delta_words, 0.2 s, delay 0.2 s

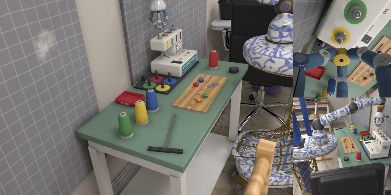R 31 434 1558, -1 100 -1, 87 0 -50, 20, tips 0 -19 146, 15 9 146, -15 9 146. Base. Camera 1470, -5 50 87, 100 10 0

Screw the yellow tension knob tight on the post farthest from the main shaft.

R left 4 down 19 away 9 tipaway 0 close 15t500521489i474485482m525483481 B500500500
